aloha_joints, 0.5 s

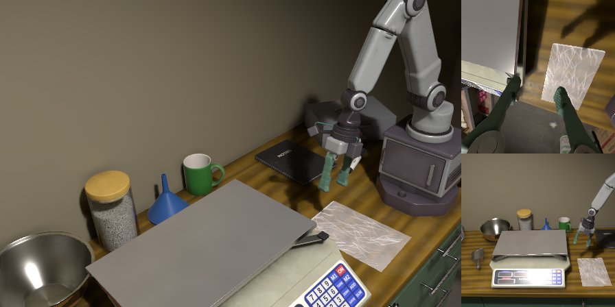R joints 13 23 132 16 12 66, 361 -72 197, 24 0 -97, -97 7 -24, 61. Camera 1148 411 844, -57 -63 -52, -72 69 -4
[0.232, 0.395, 2.303, 0.282, 0.212, 1.145, 0.61]

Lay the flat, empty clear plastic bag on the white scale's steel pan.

[0.110, 0.621, 2.417, 0.206, -0.202, 0.652, 0.58]
